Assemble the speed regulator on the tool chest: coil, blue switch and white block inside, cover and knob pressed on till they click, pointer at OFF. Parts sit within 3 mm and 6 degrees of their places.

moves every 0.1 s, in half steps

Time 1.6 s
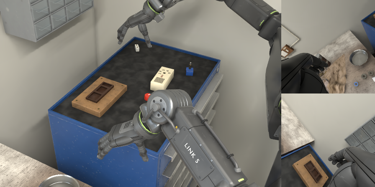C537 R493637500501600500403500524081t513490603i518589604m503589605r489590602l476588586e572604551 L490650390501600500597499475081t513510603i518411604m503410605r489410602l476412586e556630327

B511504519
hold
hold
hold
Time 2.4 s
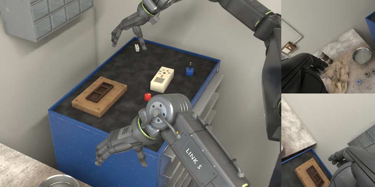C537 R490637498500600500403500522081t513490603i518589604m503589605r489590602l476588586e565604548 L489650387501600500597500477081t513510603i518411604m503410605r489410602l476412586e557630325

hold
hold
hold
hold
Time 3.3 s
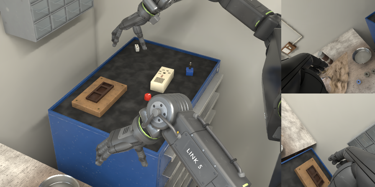C537 R491637498500600500403500522081t513490603i518589604m503589605r489581603l477584587e565604548 L489650387500600500597500477081t513510603i518411604m503410605r489410602l476412586e557630325

Rr502453460l506447479
Rr501473458l504462462
Rr501493476l501485465
Rl500500483
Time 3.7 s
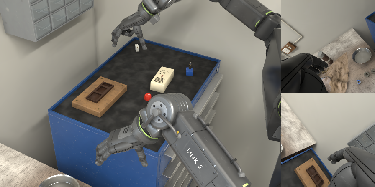C537 R491637498500600500403500522081t513489603i520589604m505589605r491534560l482532557e565604548 L489650387500600500597500477081t513510603i518411604m503410605r489410602l476412586e557630325

Rr500500495l501500494
R506502502t500505501i500492501m500495500l501500497
R513510505500496500500t500510501i500487501m500489500r500500497e508500507
R524524509500490500500t500511501i500486501m500488500e521498518
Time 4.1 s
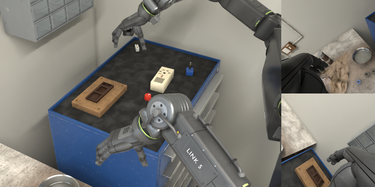C537 R491637498500600500402500522076t513494604i520581605m505585605r491534555l482533550e566604549 L489650387500600500597500477081t513510603i518411604m503410605r489410602l476412586e557630325

R539540514500482500500t500513500i500490500m500488500e538494531
R556560521500476500500t500505500i500496500m500495500e552502543
R571580528500468500500t500505500i500497500m500495500e565524556
R582596532500464500500t500505500m500498500e572546565
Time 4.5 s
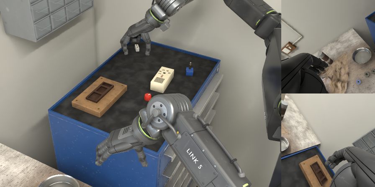C537 R498646501500600501401500511057t513504604i520572606m505574605r492534555l482533550e573604555 L489650387500600500597500477081t513510603i518411604m503410605r489410602l476412586e557630325

R589604537498460499500t500512500i500495500m500495500r500500499l500500499e579568569
R592608540498460499500t500501500i501500500m500499500r500501500l500500501e587576566
R591610538498460499500t500499500i500501500m500499500l500500501
R589610535500460500500t500496500i500502500r500500501l500500501
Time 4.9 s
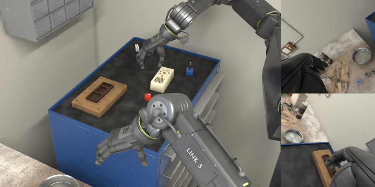C537 R512663507499600500401499489049t513509605i520571606m505571605r492534555l482533550e586615566 L489650387500600500597500477081t513510603i518411604m503410605r489410602l476412586e557629325

R584608531501462498500
R577602528501466498500
R569592526499470497500
R560584522498474499500
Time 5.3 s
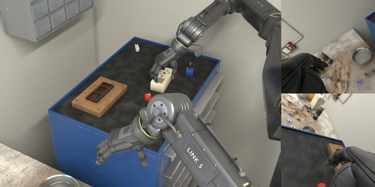C537 R524679511500600500405500470051t513508605i520571606m505571605r492534556l482533551e600624571 L489650387500600500597500477081t513510603i518411604m503410605r489410602l476412586e557629325

R551578519500478500500
R539574514500484500500
R526568510500488500500
R517554506
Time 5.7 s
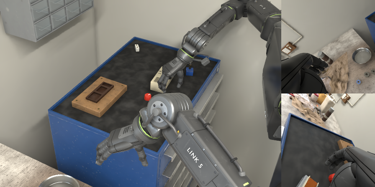C537 R531692514500600500408500460051t513508605i520571606m505571605r492534556l482533551e606629572 L489650387500600500597500477081t513510603i518411604m503410605r489410602l476412586e557629325

R510534502
R504516500
hold
hold
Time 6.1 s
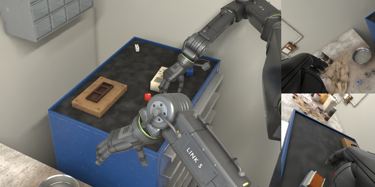C537 R532696514500600500409500458051t513508605i520571606m505571605r492534556l482533551e607630572 L489650387500600500597500477081t513510603i518411604m503410605r489410602l476412586e557629325

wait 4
R504498501
hold
hold
hold
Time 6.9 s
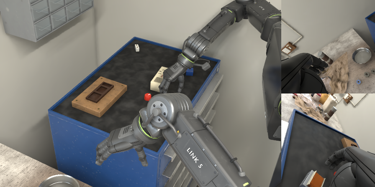C537 R532696514500600500409500458051t513508605i520571606m505571605r492534556l482533551e607630572 L489650387500600500597500477081t513510603i518411604m503410605r489410602l476412586e557629325

R504510500
R506522500
R508538501
R508546501t500503500i500498500m500497500
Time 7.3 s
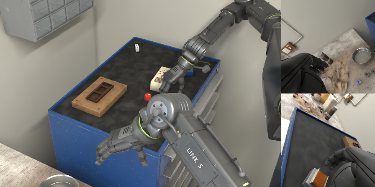C537 R532700514500600500409500459051t513508605i520571606m505571605r492534556l482533551e606631572 L489650387500600500597500477081t513510603i518411604m503410605r489410602l476412586e557629325

R506546500t500505500i500496500m500495500
R503538499m500495500
Rt500504500i500496500m500495500
R503512499t500504500i500495500m500495500
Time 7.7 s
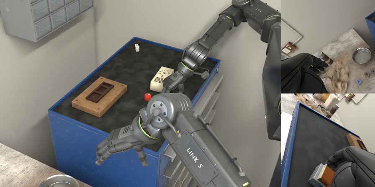C537 R532705514500600500409500459040t513513605i520567606m505565605r492534556l482533551e605633572 L489650387500600500597500477081t513510603i518411604m503410605r489410602l476412586e557629325

R503502499t500504500i500495500m500495500e494494500
Rt500504500i500494500m500495500
Rt500504500i500494500m500499500
Rt500499500i500497500m500501500
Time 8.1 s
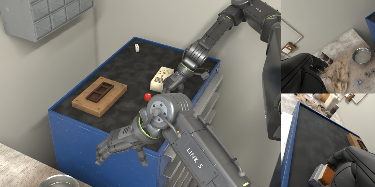C537 R532706514500600500409500459034t513515605i520561606m505563606r492534556l482533551e604633572 L489650387500600500597500477081t513510603i518411604m503410605r489410602l476412586e557629325

Rt500507499i500497499m500496499r500500499l500500499
R502494501t501514497i499493498m500492498r500500497l501500498
R502482501t501520495i499491498m500490497
R494464500500502500500i499491498l501500498
R481442499500508500500i499490498m500490497r500500498l501500498
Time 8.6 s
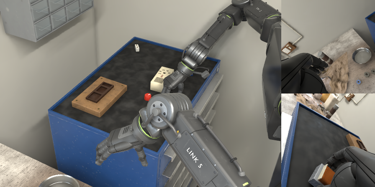C537 R532704514500600500409500459031t513517604i520561605m505561605r492534553l483533548e605632572 L489650387500600500597500477081t513510603i518411604m503410605r489410602l476412586e557629325

R460432498501516503500r500500498
R437434498502524505500r500500498l500500498
R416444497502530505500
R401456498504536506500r500500498l500500498e412484478
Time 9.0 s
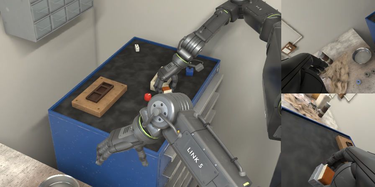C537 R524694514498600501405499469031t513517604i520560605m506561605r492533551l482533546e600630571 L489650387500600500597500477081t513510603i518411604m503410605r489410602l476412586e557629325

R388466497504542506500e398486469
R377476498505548508500e387490459
R369484497507550509500t502519495r500501498l500501498
R363490496507552509500
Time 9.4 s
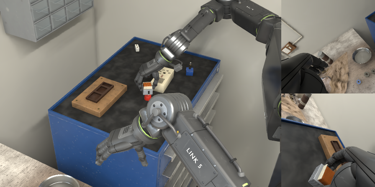C537 R505690514497600504400497492031t513517604i520560605m506561605r492534549l482533545e583628565 L489650387500600500597500477081t513510603i518411604m503410605r489410602l476412586e556630325

R358492497509552510500
R358496497508552507500e379508413
R360498498510550508500r499501499l500501499e382506403
R367500498511548506500
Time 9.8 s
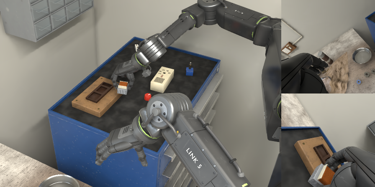C537 R482690514496599509402494520031t513517604i520561605m506561605r492534548l482534543e564629553 L489650387500600500597500477081t513510603i518411604m503410605r489410602l476412586e556630325

R377502498509544505500
R392504499509540505500
R413508498507532505500
R436518500507524505500
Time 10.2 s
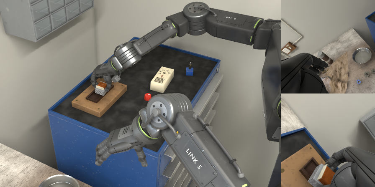C537 R463691514497599515409491541031t513517604i520561605m506561605r491535547l482535543e550632537 L489650387500600500597500477081t513510603i518411604m503410605r489410602l476412586e557630325

R460520500505516504500
R480516501
hold
hold
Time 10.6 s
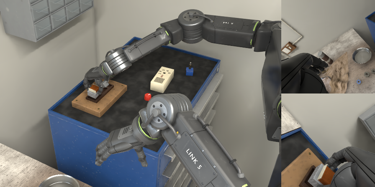C537 R458694513497599517413489547031t513517604i520561605m506561605r491535547l482535543e547635529 L489650387500600500597500477081t513510603i518411604m503410605r489410602l476412586e557630325

hold
hold
hold
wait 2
R505496504
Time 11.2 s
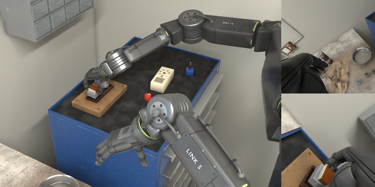C537 R458694513497598517413489547031t513517604i520561605m506561605r491535547l482535543e546635529 L489650387500600500597500477081t513510603i518411604m503410605r489410602l476412586e557630325

hold
hold
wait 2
R501502503500498500500
R499508502499496497500
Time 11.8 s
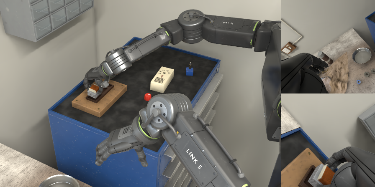C537 R458694514496598517412489547031t513517604i520561605m506561605r491535547l482535543e547635530 L489650387500600500597500477081t513510603i518411604m503410605r489410602l476412586e557630325

R499510502
R502510501
R501506496
R500502494499500502500
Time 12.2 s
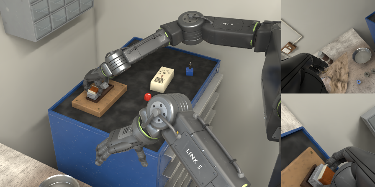C537 R457696514498599516412490546031t513517604i520561605m506561605r491535547l482535543e546636529 L489650387500600500597500477081t513510603i518411604m503410605r489410602l476412586e557630325

R503498497491500507500
R508500501483500511500
R511500504479500511500e518500532
R513502505483500506500
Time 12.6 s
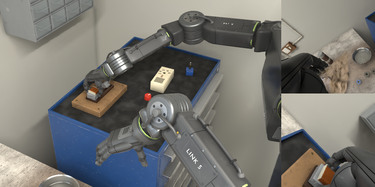C537 R458697513493599510412489547031t513517604i520561605m506561605r491535547l482535543e548637532 L489650387500600500597500477081t513510603i518411604m503410605r489410602l476412586e557630325

R507502505483500494500
R502506507483500481500t501514497i500493499m499493498r500501500
R498508506485500482500t500505499i500497499m500497499
R499508504t500499500i500501500m500501500r500499500
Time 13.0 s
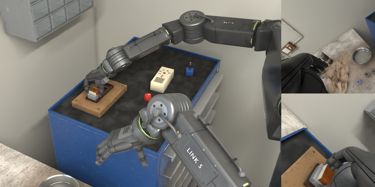C537 R458698514499600501412499547032t514517604i520561606m505561605r491536547l482535543e548637532 L489650387500600500597500477081t513510603i518411604m503410605r489410602l476412586e557629325

Rt500499500r500499500
R503502503499500497500t500499500i500502500m500502500
Rt500498500i500503500m500503500
Rt500495500i500506500m500506500r500500501l500500501
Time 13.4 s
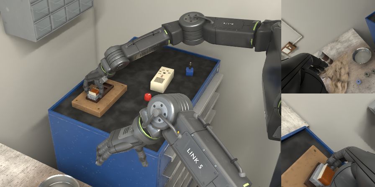C537 R458699514502600499412502547036t514514604i520563605m506563605r491535547l482535543e548637531 L489650387500600500597500477081t513510603i518411604m503410605r489410602l476412586e557629325

Rt499491500i500508500m500508500r500500503l500499503
Rt499494500m500507500r500499503l500498505
Rr500499506l500499503
hold
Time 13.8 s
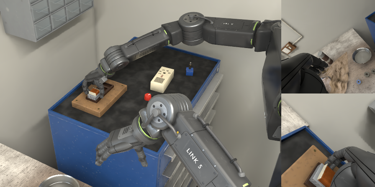C537 R458699514502600499412502547051t513507605i520571605m506571605r491534551l482533547e548637531 L489650387500600500597500477081t513510603i518411604m503410605r489410602l476412586e557629325

R504492501l501500501
R504482501r500500502
R511466506499498502500l500500501
R521448512l500500501
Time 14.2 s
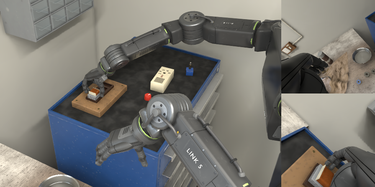C537 R458697514502600499412502547052t513507604i520571605m506571605r492533555l482533548e548636531 L489650387500600500597500477081t513510603i518411604m503410605r489410602l476412586e557629325

R540440523500494500500l500500501
R562444535500492500500l500500501e544462572
R585458548500488500500t500502500i500499500m500499500l500500502 Le495504502
R606472558500486500500t500507500i500497500m499497500l501500501
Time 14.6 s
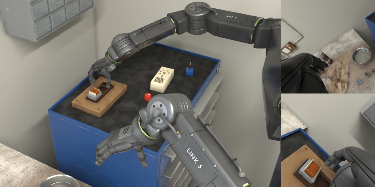C537 R465688518501600500410501544051t513507605i520571605m506571605r492533555l482533549e554631542 L489650387500600500597500477081t513510603i518411604m503410605r489410602l476412586e557629325

R621488564500484500500t500502500i500498500m500498500l501500501e600484605
R628494568499482497500t500504500i500498500m500497500
R632498570499482497500t500499500m500499500
R635498573499482497500
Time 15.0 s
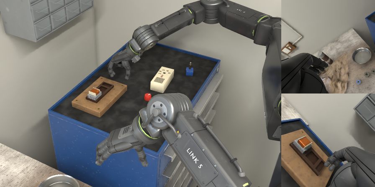C537 R484686529500600500406500535044t513511605i520568605m505568605r492533555l482533550e571629559 L489650387500600500597500477081t513510603i518411604m503410605r489410602l476412586e557629325

R634498575500484500500t500499500
R634500575500484500500
R633500574499486497500
R631500574499486497500
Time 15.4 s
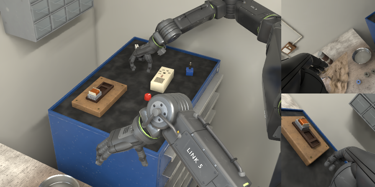C537 R505686540500600500404499527045t513510605i520568605m505568605r492533555l482533550e594629570 L489650387500600500597500477081t513510603i518411604m503410605r489410602l476412586e557629325

R629500571499486497500
R629500571501488498500
R629500571500488500500
R631500572500490500500
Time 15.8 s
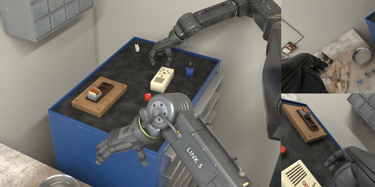C537 R524686552500600500402500520045t513510605i520568605m505568605r492533555l482533550e618630573 L489650387500600500597500477081t513510603i518411604m503410605r489410602l476412586e557629325

R629502571500490500500e650510474
R626504568500490500500e640510466
R614508561e621510461
R600514554501492498500e601506463
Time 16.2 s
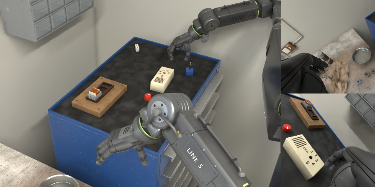C537 R544687563499600500401499515045t513510605i520568605m505568605r492533555l482533550e641631568 L489650387500600500597500477081t513510603i518411604m503410605r489410602l476412586e556630325

R582520545
R564528534501496498500
R545524523
R526516512500498500500
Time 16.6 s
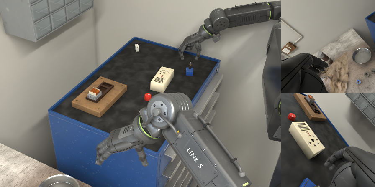C537 R555690569500600500401500513045t513510605i520568605m505568605r492533555l482533550e651631564 L489650387500600500597500477081t513510603i518411604m503410605r489410602l476412586e556630325

R513508505
hold
hold
hold
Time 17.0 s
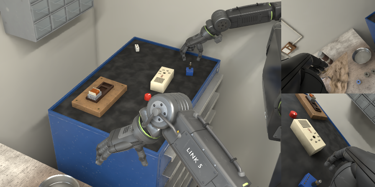C537 R556692570500600500401500512045t513510605i520568605m505568605r492533555l482533550e653631563 L489650387500600500597500477081t513510603i518411604m503410605r489410602l476412586e556630325

hold
hold
R501498498
hold
hold
R501498498
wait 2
R503518499498502499500
R505536498
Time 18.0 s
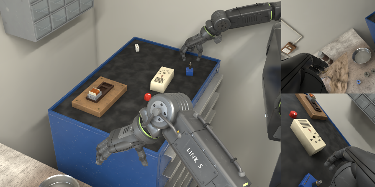C537 R556693569500600500401500512045t513510605i520568605m505568605r492533555l482533550e652631563 L489650387500600500597500477081t513510603i518411604m503410605r489410602l476412586e556630325

R505556498
R506566500500502500500t500503500i500497500m500497500
R504562500t500505500i500495500m500495500
R503554499i500495500m500495500
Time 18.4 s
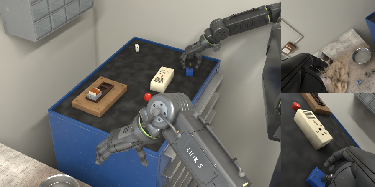C537 R557702570500600500401500514039t513513605i520565605m505565605r492533555l482533550e650631565 L489650387500600500597500477081t513510603i518411604m503410605r489410602l476412586e556630325

R503534499t500505500i500495500m500495500
Rt500504500i500495500m500495500
Rt500504500i500494500m500495500
R503500499t500504500i500494500m500495500
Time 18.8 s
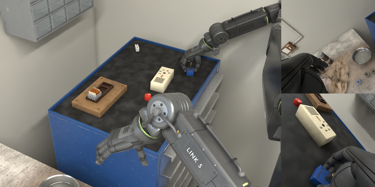C537 R557706569500600500401500513029t513518605i520559606m505559605r492533555l482533550e648631565 L489650387500600500597500477081t513510603i518411604m503410605r489410602l476412586e556630325

Rt500505500i500494500m500495500
Rt500501500i500498500m500499500
R503494499t500508499i499496499m500497499
R503484499t501515496i499494498m500495497r500500498l500500498
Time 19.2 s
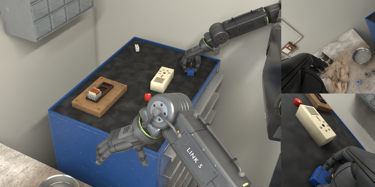C537 R557706569500600500401500514027t512518605i520557606m505557606r492533555l482533550e648631565 L489650387500600500597500477081t513510603i518411604m503410605r489410602l476412586e556630325

R501464496t502519495i499492497m500493497e511504493
R496442494t502517495r500500497e518504492
R481430487502502501500t502518495i499490497m499491497l501500498
R460432477502504501500r500500498
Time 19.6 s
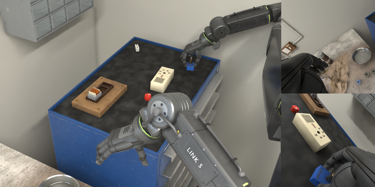C537 R555697568500600500401500514025t513520604i520557605m505557605r492533552l483533547e650632564 L489650387500600500597500477081t513510603i518411604m503410605r489410602l476412586e556630325

R436444466503508503500r500500498l500500498
R416458461503510503500
R402470453505512504500r500500498l500500498
R390478445507512505500
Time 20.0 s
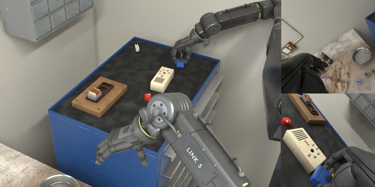C537 R542691562499600502402499519025t513520604i520557605m505557605r492533550l482533545e641631568 L489650387500600500597500477081t513510603i518411604m503410605r489410602l476412586e556630325

R382484438507514505500r500501498l500501498
R377490434507514505500
R374494432507514505500
R372496432509514505500e334488499
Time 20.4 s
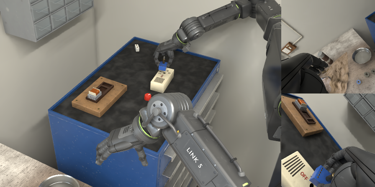C537 R522689553498600506404496527025t513520604i520557605m505557605r492534549l482534544e618630573 L489650387500600500597500477081t513510603i518411604m503410605r489410602l476412586e556630325

R371496433509514505500r500501499l500501499e333486484
R374496437509514505500
R374498437509516505500
R373500434507516505500
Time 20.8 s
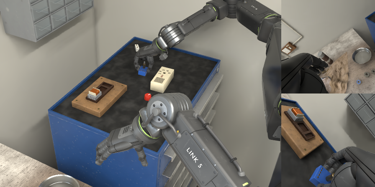C537 R502689543496599511406493534025t513520604i520557605m505557605r492535548l482535543e592629569 L489650387500600500597500477081t513510603i518411604m503410605r489410602l476412586e557629325

R371500433508514503500r500501499
R371498433508514503500e357502420
R378498438508512503500e372502414
R392498445508512503500
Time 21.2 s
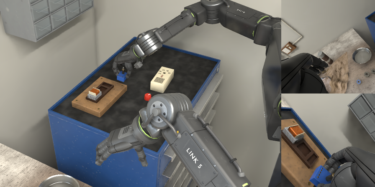C537 R481689532497599514409491541025t513520604i520557605m505557605r492536547l482535543e570629558 L489650387500600500597500477081t513510603i518411604m503410605r489410602l476412586e557630325

R405500452507510505500
R415502460507510505500
R427510467505508504500
R445520476504506501500
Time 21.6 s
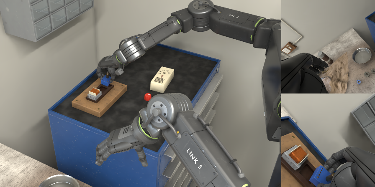C537 R467690526496598518412488546025t513520604i520557605m505557605r492536547l482535543e556631545 L489650387500600500597500477081t513510603i518411604m503410605r489410602l476412586e556630325

R465524485
R483518494502502501500
hold
hold
